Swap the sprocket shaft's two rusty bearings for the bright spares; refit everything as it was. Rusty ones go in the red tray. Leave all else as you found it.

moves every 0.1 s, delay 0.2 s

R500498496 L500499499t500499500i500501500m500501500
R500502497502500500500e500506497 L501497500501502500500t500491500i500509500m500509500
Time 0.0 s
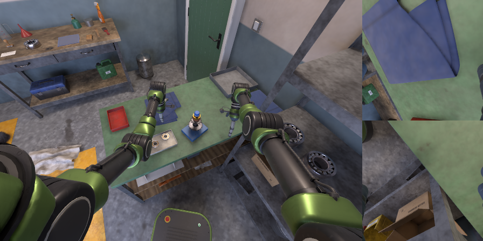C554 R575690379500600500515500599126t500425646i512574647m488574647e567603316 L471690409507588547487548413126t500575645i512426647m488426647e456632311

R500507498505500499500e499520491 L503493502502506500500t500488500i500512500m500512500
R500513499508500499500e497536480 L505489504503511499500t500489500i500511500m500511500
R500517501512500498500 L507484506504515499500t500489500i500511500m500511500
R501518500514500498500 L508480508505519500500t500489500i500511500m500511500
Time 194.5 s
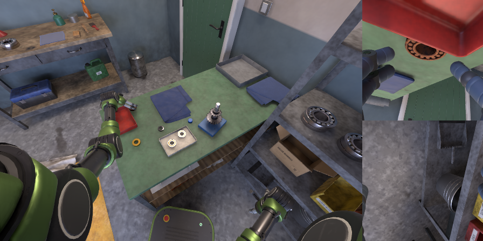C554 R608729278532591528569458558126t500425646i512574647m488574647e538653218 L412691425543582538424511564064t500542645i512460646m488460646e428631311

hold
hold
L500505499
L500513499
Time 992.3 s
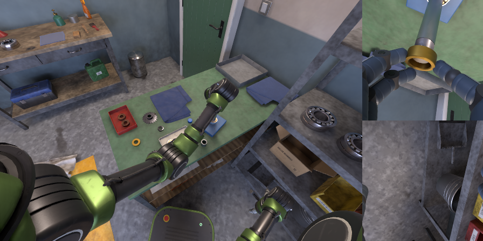C554 R607729278532591528569458558126t500425646i512574647m488574647e537653218 L550649389538583540414516549022t500520644i512475646m488486643e489631298

L499499499
L499500499t500492498i500514497
L499507499t500493498i500513497m500499500
L499517499t500494499
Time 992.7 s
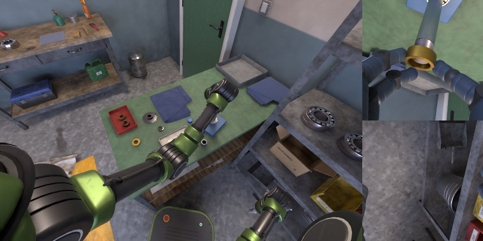C554 R607729278532591528569458558126t500425646i512574647m488574647e537653218 L550649389538583540414516549022t500520645i512474647m488488644e489631298

L499528499t500495499i500512497m500498501
L499537499i500511497m500497501
L499546499m500499501
L499548500t500493498i500511497m500506498
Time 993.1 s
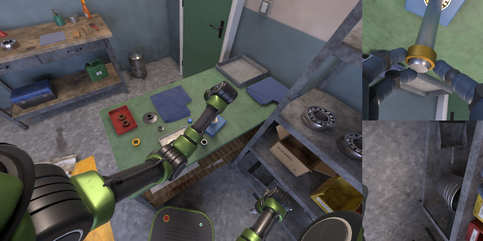C554 R607729278532591528569458558126t500425646i512574647m488574647e537653218 L550656389538583540414516549025t500521645i512475647m488482646e488632297

L499545500t500496499i500509498m500504499
L498544499t500495499
L498542499t500494498i500510497m500504498
L498537500t500495499i500509498m500504499
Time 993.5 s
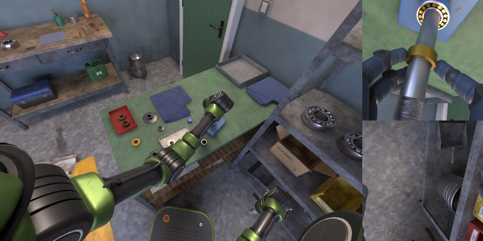C554 R607729278532591528569458558126t500425646i512574647m488574647e537653218 L550670389538584539414516549025t500522646i512475647m488483646e486635294

L499528500t500494498
L498519500t500492498i500511497m500506498
L499511499
Lt500493498
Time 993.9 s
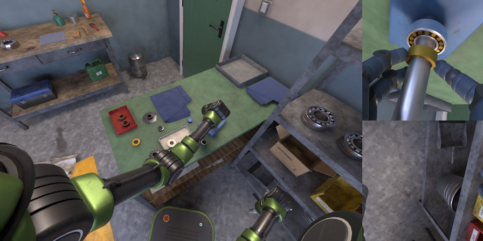C554 R607729278532591528569458558126t500425646i512574647m488574647e537653218 L550682389538583540414516549025t500521645i512475647m488483646e486636294

Lm500505498
hold
hold
Lt500496499i500506499m500503499
L498500500t500499500i500501500m500501500
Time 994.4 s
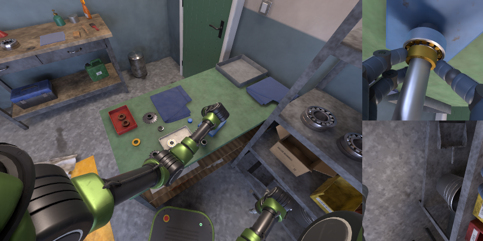C554 R607729278532591528569458558126t500425646i512574647m488574647e537653218 L550683389538583540414516549026t500522645i512475647m488482645e486636294

Lt500501500i500499500m500499500
L499497499t500503500i500498500m500498500
L499489499t500504500i500497500m500497500
L499477499t500508500i500495500m500492500
L499464499t500512500i500490499m500486500
L499457499i500494500m500488501
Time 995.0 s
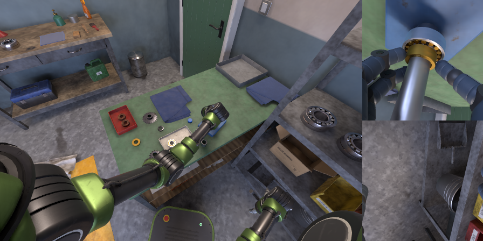C554 R607729278532591528569458558126t500425646i512574647m488574647e537653218 L550682389538584540414516549032t500525645i512472647m488479646e486636293

L499452499i500497500
L500451499t500502500
L500450499m500498500
L499451499
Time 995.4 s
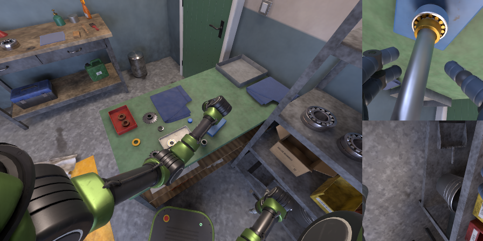C554 R607729278532591528569458558126t500425646i512574647m488574647e537653218 L550668389538583540414516549052t500535645i512465647m488467647e487634295

L499451499
L496452500
L483459501
L466469504
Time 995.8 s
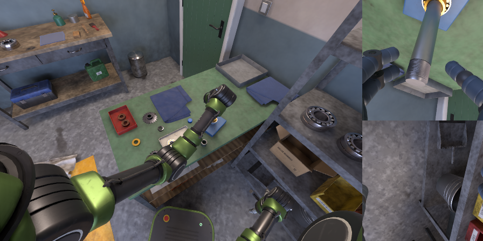C554 R607729278532591528569458558126t500425646i512574647m488574647e537653218 L550651389538583540414516549053t500536645i512465647m488465647e489631297

L449488506501500500500
L438505507
L432517508501499500500
L431522508501499500500
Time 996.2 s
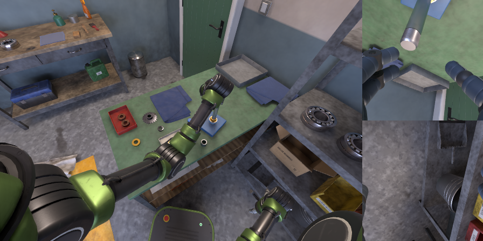C554 R607729278532591528569458558126t500425646i512574647m488574647e537653218 L539644390538583540414516549053t500536645i512465647m488465647e483634298

L431524508
L432525508
L432525508501499501500
L432524508
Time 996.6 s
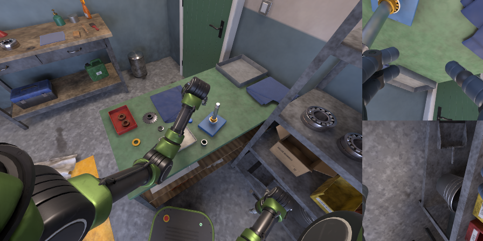C554 R607729278532591528569458558126t500425646i512574647m488574647e537653218 L514652394538583541414515549053t500536645i512465647m488465647e471641294

L431524508
L432524508501499500500
L432525508
L432525508
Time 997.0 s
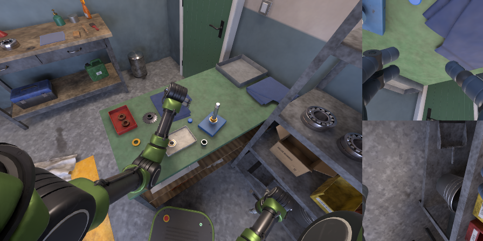C554 R607729278532591528569458558126t500425646i512574647m488574647e537653218 L495659396537583542414515549053t500536645i512465647m488465647e460646290

L432524508501499500500
L432525507502499501500
L433526507
L434528507
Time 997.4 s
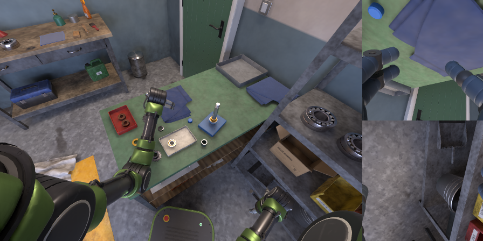C554 R608729278532591528569458558126t500425646i512574647m488574647e538653218 L473667399537582542414515548053t500536645i512465647m488465647e452649287

L440532507
L449537505
L466537503
L482532501
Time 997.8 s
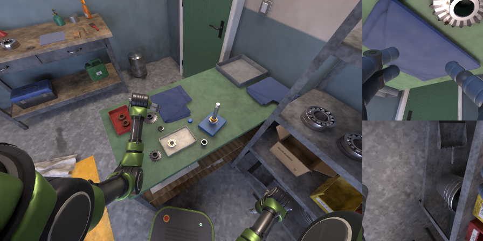C554 R608729278532591528569458558126t500425646i512574647m488574647e538653218 L450679402537582543413514548053t500536645i512465647m488465647e446649285

L494521499
hold
L500503499
hold
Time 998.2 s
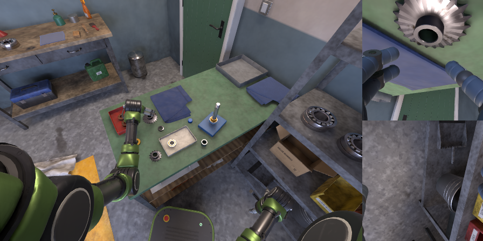C554 R608729278532591528569458558126t500425646i512574647m488574647e538653218 L445687403537582544413513548053t500536645i512465647m488465647e445650284

hold
hold
hold
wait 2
L501498499
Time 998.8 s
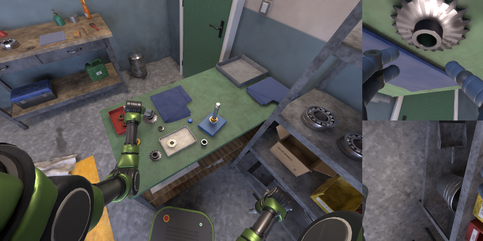C554 R608729278532591528569458558126t500425646i512574647m488574647e538653218 L445688403536582544413513548053t500536645i512465647m488465647e445650284

hold
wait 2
L501507499
L501515499
L501522499
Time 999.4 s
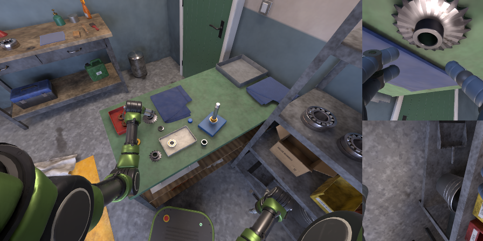C554 R608729278532591528569458558126t500425646i512574647m488574647e538653218 L446689403536582544413513548053t500536645i512465647m488465647e445650284

L500523499
L500520499
L500515499
L500508499
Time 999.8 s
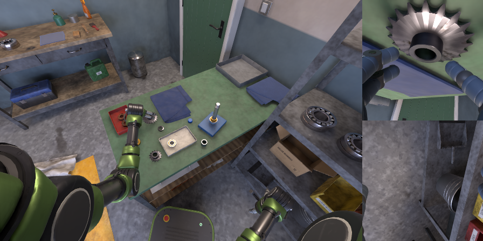C554 R608729278532591528569458558126t500425646i512574647m488574647e538653218 L446696403536582544413513548053t500536645i512465647m488465647e445650284

hold
hold
hold
Lt500492500i500509500m500508500
